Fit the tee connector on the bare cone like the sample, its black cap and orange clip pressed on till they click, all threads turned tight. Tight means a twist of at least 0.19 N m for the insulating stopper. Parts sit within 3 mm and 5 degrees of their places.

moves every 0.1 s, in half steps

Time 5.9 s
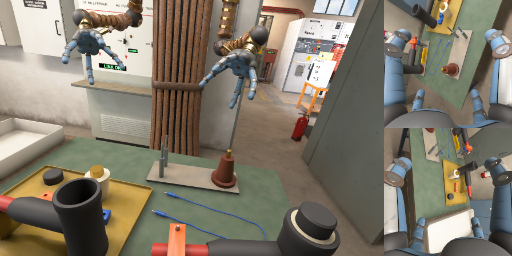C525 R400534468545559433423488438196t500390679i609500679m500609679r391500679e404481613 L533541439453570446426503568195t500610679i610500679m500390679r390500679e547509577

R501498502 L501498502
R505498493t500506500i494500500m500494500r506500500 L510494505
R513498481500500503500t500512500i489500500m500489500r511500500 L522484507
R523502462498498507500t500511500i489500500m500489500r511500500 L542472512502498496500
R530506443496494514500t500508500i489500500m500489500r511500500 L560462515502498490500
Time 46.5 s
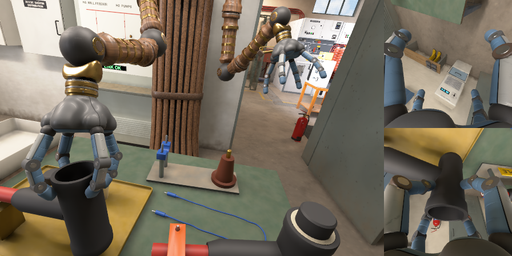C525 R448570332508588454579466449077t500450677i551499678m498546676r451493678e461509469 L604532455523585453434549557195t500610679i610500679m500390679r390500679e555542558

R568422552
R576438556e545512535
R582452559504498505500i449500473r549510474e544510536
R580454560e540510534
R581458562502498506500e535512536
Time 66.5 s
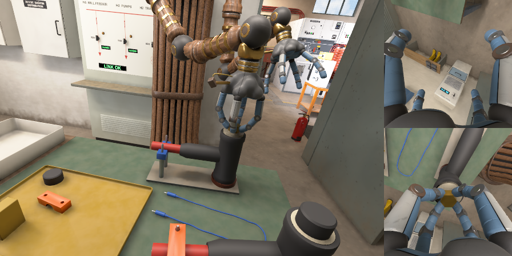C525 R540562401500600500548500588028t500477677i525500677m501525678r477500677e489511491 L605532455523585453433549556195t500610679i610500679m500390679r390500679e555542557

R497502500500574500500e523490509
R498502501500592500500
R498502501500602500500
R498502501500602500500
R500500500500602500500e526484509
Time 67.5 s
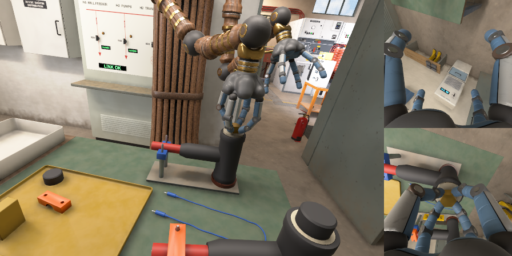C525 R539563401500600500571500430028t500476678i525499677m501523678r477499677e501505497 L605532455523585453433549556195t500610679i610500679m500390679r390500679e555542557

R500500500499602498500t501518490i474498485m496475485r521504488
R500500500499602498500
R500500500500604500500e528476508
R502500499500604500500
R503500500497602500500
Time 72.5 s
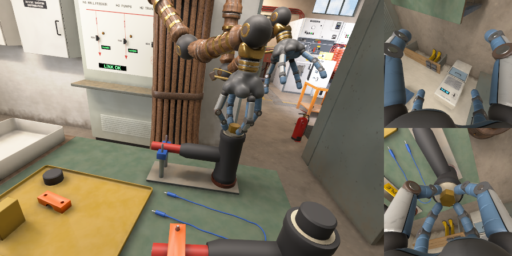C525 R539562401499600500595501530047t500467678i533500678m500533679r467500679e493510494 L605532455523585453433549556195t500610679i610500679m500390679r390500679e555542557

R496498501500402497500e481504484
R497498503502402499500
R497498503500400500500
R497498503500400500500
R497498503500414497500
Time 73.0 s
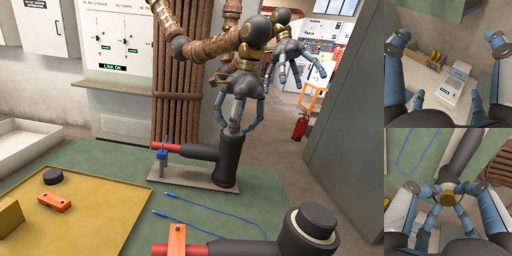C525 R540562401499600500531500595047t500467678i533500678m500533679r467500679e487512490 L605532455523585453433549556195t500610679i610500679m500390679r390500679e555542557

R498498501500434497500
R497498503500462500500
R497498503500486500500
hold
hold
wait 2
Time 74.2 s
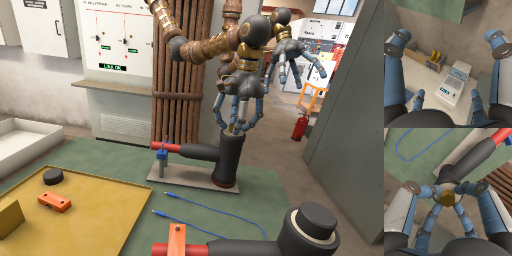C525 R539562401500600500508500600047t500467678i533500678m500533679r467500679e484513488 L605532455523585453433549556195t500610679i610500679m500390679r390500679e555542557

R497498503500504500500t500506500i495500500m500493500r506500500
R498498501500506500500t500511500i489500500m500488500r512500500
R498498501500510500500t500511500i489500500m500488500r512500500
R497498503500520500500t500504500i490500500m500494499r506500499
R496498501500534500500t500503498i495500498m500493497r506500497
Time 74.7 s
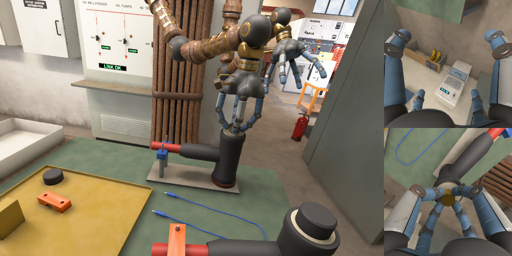C525 R539562401500600500521500598031t500475680i525499680m500525680r474500680e485512488 L605532455523585453433549556195t500610679i610500679m500390679r390500679e555542557

R496500501500552500500t500511494i485501491m500483490r517499490
R497500503500568500500t500518489i476501484m500473483r528499483
R497498503500584500500t500519489i473501483m500470482r530499482
R497498503498596501500m500471482e526490512
R497496503498600501500i474502484r529498483
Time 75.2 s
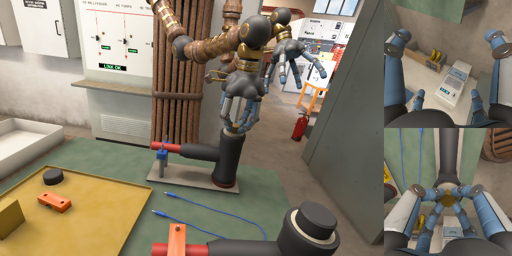C525 R539562401500600500583500556027t500477678i524499678m500524679r475501679e489512491 L605532455523585453433549556195t500610679i610500679m500390679r390500679e555542557

R497496503500602500500
R496496501500602500500i474503484m499472483
R496496501500600500500e529484509
R497496503500602500500
R498496501500602500500r529497483
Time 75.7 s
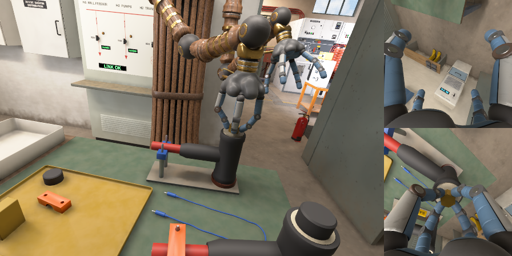C525 R539562401501600500593500463027t500477678i524499678m500524679r475501679e496509495 L605532455523585453433549556195t500610679i610500679m500390679r390500679e555542557

R497496500498600501500
R496496501498602501500e528480508
R496496501500602500500
R496496501500602500500
R496496501500602500500
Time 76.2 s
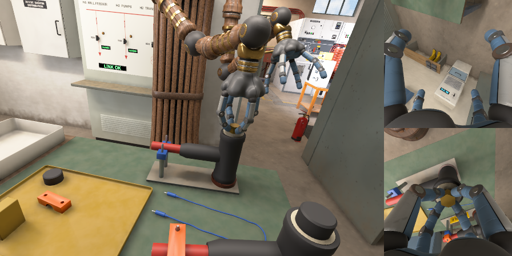C525 R539563401500600500521500402027t500477678i524499678m500524679r476501679e502505499 L605532455523585453433549556195t500610679i610500679m500390679r390500679e555542557

R496496501500602500500e528476505
R496496501500600500500i474504484r529496483
R496496501500600500500
R497496503500602500500
R497496503500602500500e527472504
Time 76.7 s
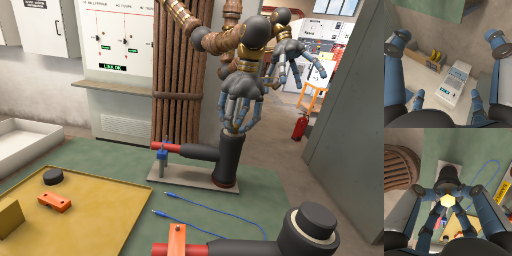C525 R539563401500600500431500427027t500477678i524499678m499523679r475500679e509500501 L605532455523585453433549556195t500610679i610500679m500390679r390500679e555542557

R497496503500602500500
R497496503500602500500
R497496503498600501500
R497496503498600501500
R497496503500602500500e521470500
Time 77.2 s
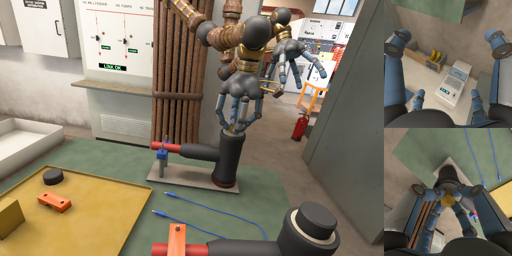C525 R539563401500600500401500516027t500477678i524499678m499523679r475500679e515494503 L605532455523585453433549556195t500610679i610500679m500390679r390500679e555542557

R497496503500602500500
R497496503500600500500
R497496503498596501500
R497496503498580501500
R497496503500560500500e512478495
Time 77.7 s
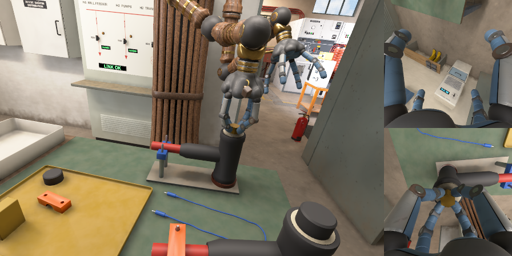C525 R539563401500600500448500585027t500477678i524499678m499524679r475500679e520488504 L605532455523585453433549556195t500610679i610500679m500390679r390500679e555542557

R497496503500534500500i474505484r529495482
hold
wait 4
R498494504
hold
hold
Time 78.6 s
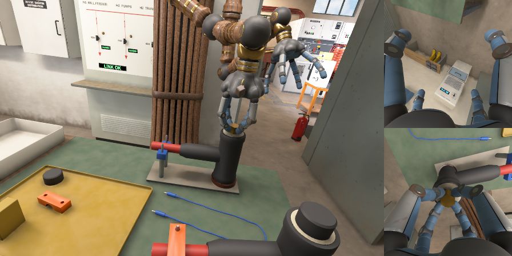C525 R539563401500600500456500590028t500477678i523500678m499524679r475500679e521486504 L605532455523585453433549556195t500610679i610500679m500390679r390500679e555542557

Rt500510494i485502492m501484491r517498491
R498492501500496500500t500501499i498500499m500498499r502500499
R498494501500492500500t500499500i501500500m500501500r499500500
R500494503499484498500t500499500i501500500m500501500r499500500
R497494503499464498500t500498500i502500500m500501500r499500500
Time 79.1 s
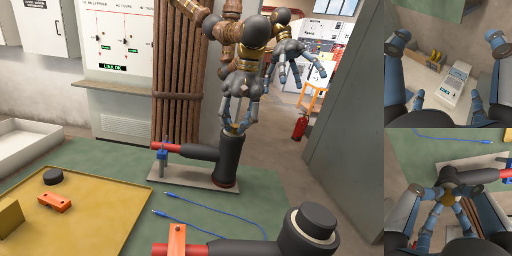C525 R539562401500600500447500585033t500474679i526500679m498526680r473500679e521487504 L605532455523585453433549556195t500610679i610500679m500390679r390500679e555542557

R497496503500444500500i502500499m500501499r498500499
R497500503500424500500t500493500i507500500m501507499r493500500
R496500501500408500500t500492500m503508499r494500500
R496500501500402500500t500495500m503507499
R496500501500400500500t500499500m501502500e481518490
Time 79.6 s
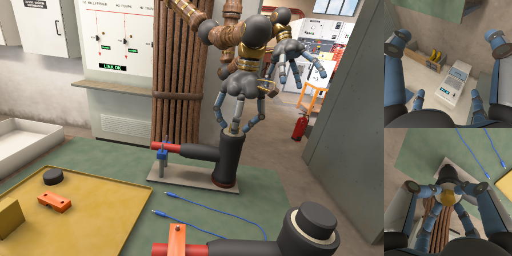C525 R539562401500600500402500520049t500466679i533500679m500535678r467500679e516493504 L605532455523585453433549556195t500610679i610500679m500390679r390500679e555542557

R497498503500400500500
R497498503500400500500
R496498501502402499500m500499500
R494500502502402499500e481514487
R497498503499400498500
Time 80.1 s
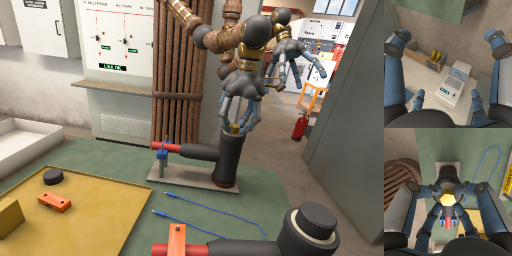C525 R539562401500600500428500431048t500466679i533500679m500534679r467500679e511498502 L605532455523585453433549556195t500610679i610500679m500390679r390500679e555542557

R497498503499400498500
R497498503502402499500
R496500501502402499500
R497500500500400500500
R497500503500400500500e481510484
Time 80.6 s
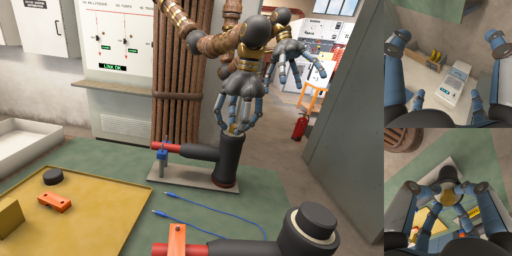C525 R539562401500600500515500401048t500466679i533500679m500534679r467500679e504504499 L605532455523585453433549556195t500610679i610500679m500390679r390500679e555542557

R497498503500402500500
R497498503500402500500
R497498503500400500500
R497498503502398499500
R496498501502398499500e482504481
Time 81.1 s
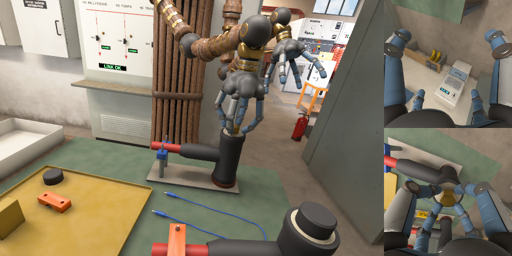C525 R539562401500600500590500456048t500466679i533500679m500534679r467500679e497508496 L605532455523585453433549556195t500610679i610500679m500390679r390500679e555542557

R497498500500398500500
R498498501500400500500
R497498503500400500500
R497498503502400499500
R497498503502402499500e483502486
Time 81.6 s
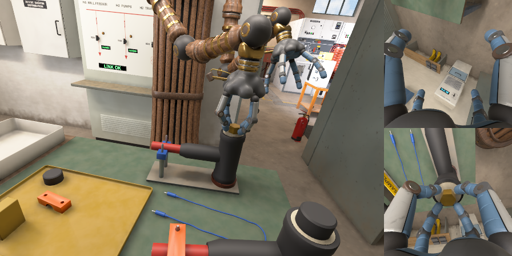C525 R539562401499600500587500550048t500466679i533500679m500534679r467500679e491511492 L605532455523585453433549556195t500610679i610500679m500390679r390500679e555542557

R496498501499402498500
R497498503499400498500
R497498503500402500500
R497498503500418500500
R496500501502436499500e492498488
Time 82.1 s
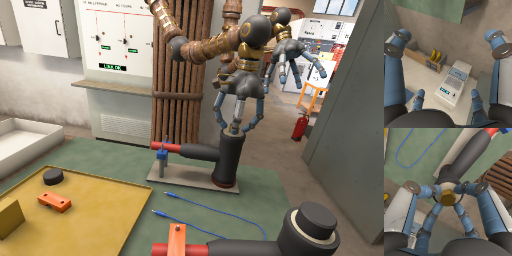C525 R539562401500600500518500598048t500466679i533500679m500534679r467500679e485513489 L605532455523585453433549556195t500610679i610500679m500390679r390500679e555542557

R497498503502462499500
hold
hold
hold
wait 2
R497500500
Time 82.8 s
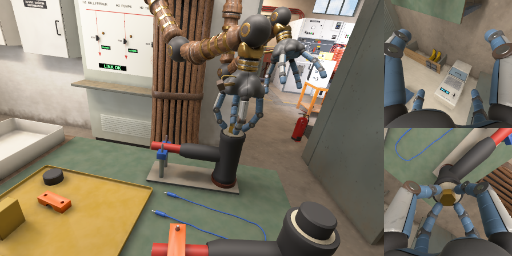C525 R539562402500600500507500600048t500466679i533500679m500534679r467500679e485513488 L605532455523585453433549556195t500610679i610500679m500390679r390500679e555542557

hold
R496500501
hold
R497498503
Rt500501500i499500500m500499500r502500500
Rt500507500i493500500m500493500r508500500
R497498503500504500500t500511500i488500500m500489500r513500500
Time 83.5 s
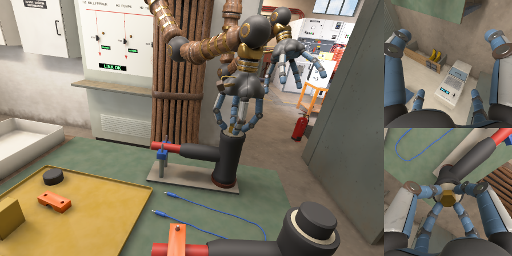C525 R539562401500600500508500600044t500469679i532500679m500532679r469500679e485513488 L605532455523585453433549556195t500610679i610500679m500390679r390500679e555542557

R497498503500506500500t500512500i488500500m500488500
R497498503500508500500t500505500i494500500m500495500r503500499
R497500503500518500500t500503498i496500497m499495497r507500496
R497500503500530500500t500511493i485500491m499484491r518500490
R497500503500548500500t500518489i475500484m499474484r528500484
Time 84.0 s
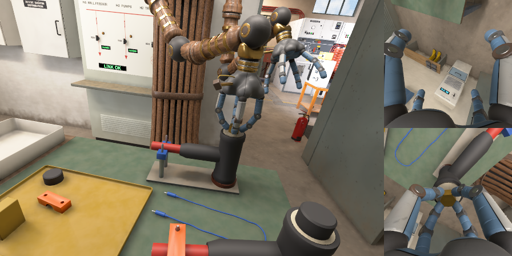C525 R539562401500600500523500597031t500475679i524500679m501525679r475500679e485513489 L605532455523585453433549556195t500610679i610500679m500390679r390500679e555542557

R497498503499566498500t500521488i471500482m499471482r531500481
R497498503499582498500i472500483
R497496503500594500500t500519489r530500482e526486509
R498496501501600502500
R498496501500600500500
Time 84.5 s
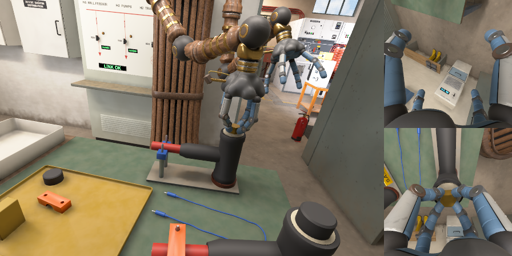C525 R539563401500600500586500551029t500476678i523500678m501525678r477500679e490511492 L605532455523585453433549556195t500610679i610500679m500390679r390500679e555542557

R498496501498600501500
R498496501500602500500e529484509
R498496501500602500500
R498496501500602500500
R498496501500602500500
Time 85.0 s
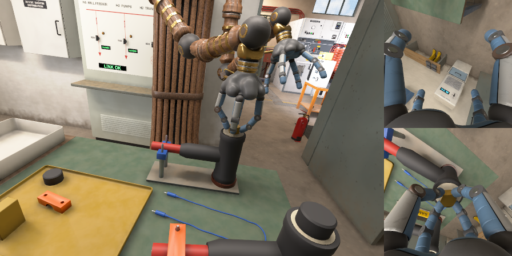C525 R539563401500600500591500458029t500476678i524500678m501525678r477500679e497509496 L605532455523585453433549556195t500610679i610500679m500390679r390500679e555542557

R497496500500602500500i472499483m497472483e528480508
R497496500500600500500
R498496501500600500500
R497496500498602501500
R497496500498602501500e528476508
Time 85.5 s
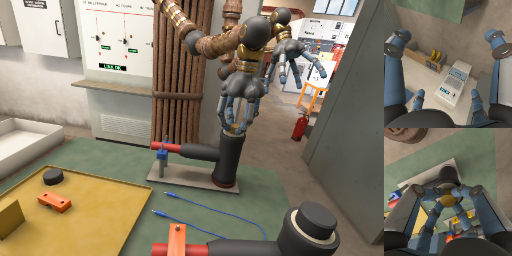C525 R539563401500600500516500401029t500476678i523500678m501524678r477499679e503505499 L605532455523585453433549556195t500610679i610500679m500390679r390500679e555542557

R496496501500602500500
R496496501499602498500
R496496501499602498500
R496496501500602500500
R498496501498600501500e528470502
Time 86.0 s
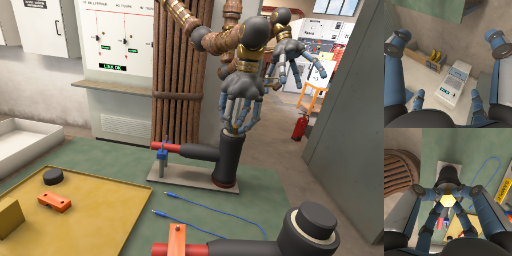C525 R539563401501600500427501432029t500476678i523500678m501524678r477499679e510500502 L605532455523585453433549556195t500610679i610500679m500390679r390500679e555542557

R497496503498600501500
R496496501500602500500
R496496501500602500500t500520489m497472484r529502483
R496496501498600501500
R497496503498598501500
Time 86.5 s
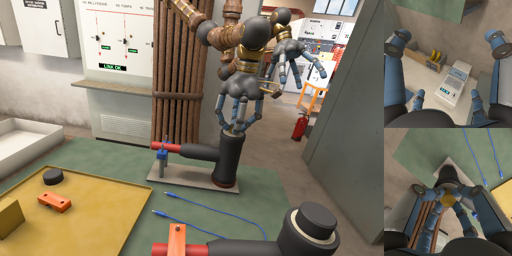C525 R539563401500600500402500521029t500476678i523500678m501524678r476499679e516493503 L605532455523585453433549556195t500610679i610500679m500390679r390500679e555542557

R497496503500596500500e521470498
R497496503500596500500
R497496503500586500500
R497496503500568500500
R497496503498542501500
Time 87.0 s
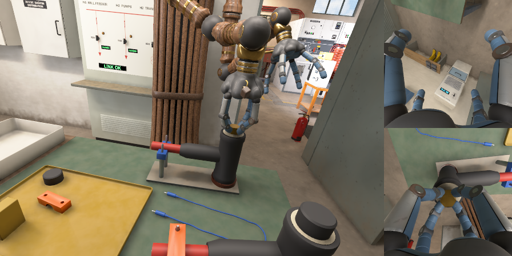C525 R539563401500600500450500587029t500476678i523500678m501524678r476500679e520487504 L605532455523585453433549556195t500610679i610500679m500390679r390500679e555542557

R497496503498516501500
hold
R497496503500500500500
hold
Rt500519489i474498484m496473484r528502483
Rt500509495i487499493m498486493r514501493
R497496503500496500500t500499500i499500500m500499500r501500500
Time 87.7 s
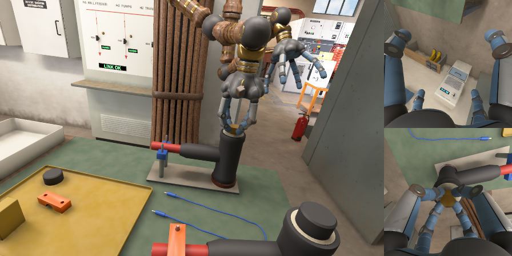C525 R539563401500600500456500590030t500475679i524500678m501525679r476499679e521487504 L605532455523585453433549556195t500610679i610500679m500390679r390500679e555542557

R497496503500492500500i501500500m500501500r499500500
R497496503500490500500t500499500i501500500m500502500r499500500
R498498501500474500500t500499499i502500499m500502499r499501499
R498498501500452500500t500497499i503500499m500503499r498501499
R497498503500432500500t500494500i507499499m500506500r491501499e489510493
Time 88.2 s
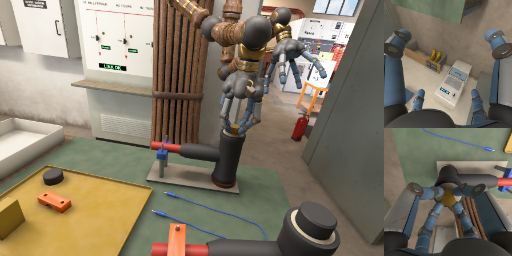C525 R539563401500600500432500573037t500472678i528501678m500528678r472499679e520488504 L605532455523585453433549556195t500610679i610500679m500390679r390500679e555542557

R494498502499414498500i508499500r491501499
R496498501499406498500i505499501
R497498503500404500500t500498500r499501500
R497500503500402500500t500499500i499500500
R497500503500402500500e484514487
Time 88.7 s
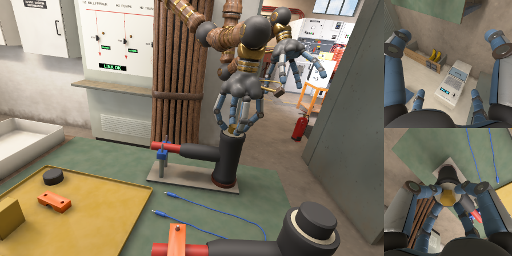C525 R539563401500600499400500491047t500467679i534500679m501533679r466500679e515495503 L605532455523585453433549556195t500610679i610500679m500390679r390500679e555542557

R497498503502404499500r501500500
R497498503502404499500
R494500502500404500500
R497498500500402500500
R496498501500402500500
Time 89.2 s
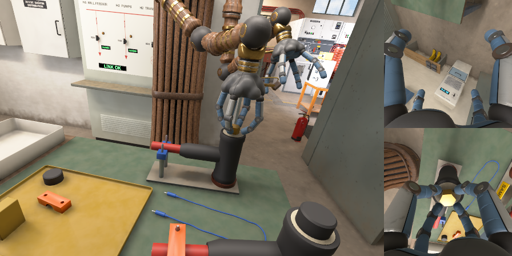C525 R539563401499600500448499414047t500467679i533500679m501533679r467500678e509500501 L605532455523585453433549556195t500610679i610500679m500390679r390500679e555542557

R497498503502404499500e480512486
R497498503502404499500
R497498503500404500500
R497500503500416500500
R497498500502432499500
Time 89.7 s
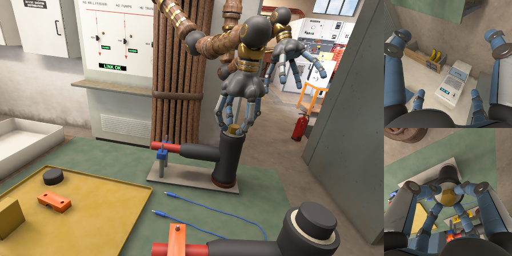C525 R539563401499600500531500405047t500467679i533500679m501533679r467500678e503505499 L605532455523585453433549556195t500610679i610500679m500390679r390500679e555542557

R497500503502458499500e495498491
R497498503499484498500
hold
hold
hold
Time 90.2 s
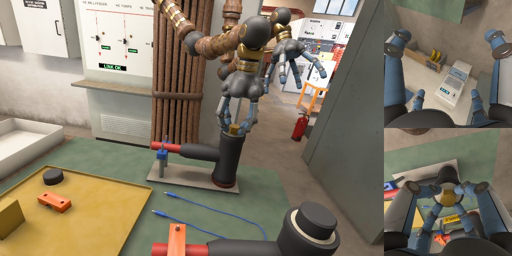C525 R539563401500600500544500410047t500467679i533500679m500533679r467500678e502506499 L605532455523585453433549556195t500610679i610500679m500390679r390500679e555542557

R497498500500502500500t500506500i494500500m500494500r505500500
R497498500500504500500t500511500i489500500m500488500r511500500
R497498503500506500500t500511500i488500500m500488500r511500500
R497498503500510500500t500502500i499500499m500499499r502500500
R497498503500522500500t500504496i494500495m499493494r505500496
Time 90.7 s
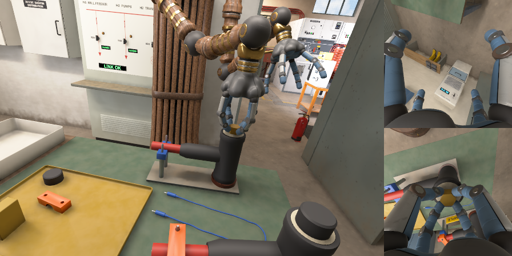C525 R539563401500600500537500407034t500474680i526500679m501527680r474500679e502505498 L605532455523585453433549556195t500610679i610500679m500390679r390500679e555542557

R497500503500534500500t500511492i483500489m499481488r515499490
R498498501500550500500t500518489i475500485m499472483r524500485
R497496503499566498500m499474485r522500487
R497494503499574498500i477500487m499476486
R497494503500578500500t500516491e523478502
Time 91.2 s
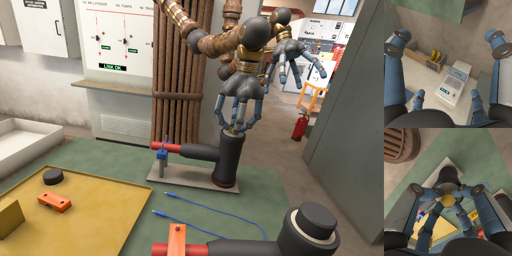C525 R539563401500600500480500402030t500475677i524500677m501524677r477499676e505504500 L605532455523585453433549556195t500610679i610500679m500390679r390500679e555542557

R498494501500580500500i477499487r521501488
R498494501500580500500
R498494501500578500500
R498494501498578501500
R497494503498572501500e520478502
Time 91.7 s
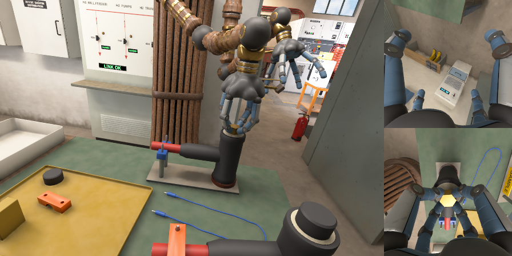C525 R539563401500600500418500442030t500475677i524500677m500524677r477499677e510499502 L605532455523585453433549556195t500610679i610500679m500390679r390500679e555542557

R498494501499564498500
R498494501499552498500r521502488
R498494501500542500500
R498494501500538500500
R497494500500536500500
